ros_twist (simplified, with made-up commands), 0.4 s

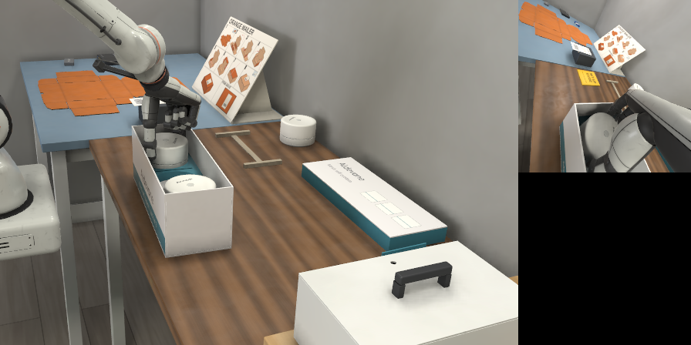R 458 133 114, -1 0 -100, 71 71 -1, 68, tips 22 5 177, 22 126 178, 9 64 89, -15 61 79, -31 59 72. Base. Camera 119 -1203 655, 37 84 -41, 92 -38 5

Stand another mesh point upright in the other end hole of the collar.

twist: {linear: {x: 0.001, y: -0.001, z: -0.003}, angular: {x: -0.01, y: 0.01, z: 0.00}}
gripper: {position: 0.073}
thumb: {thumb_x: 0.000, thumb_y: -0.057, thumb_z: 0.000}
index: {index_x: -0.003, index_y: 0.053, index_z: 0.000}
middle: {middle_x: 0.000, middle_y: 0.000, middle_z: 0.000}
ring: {ring_x: 0.000, ring_y: 0.000, ring_z: 0.000}
little: {little_x: 0.000, little_y: 0.000, little_z: 0.000}
cmd_vel: {linear: {x: 0.000, y: 0.000}, angular: {z: 0.000}}
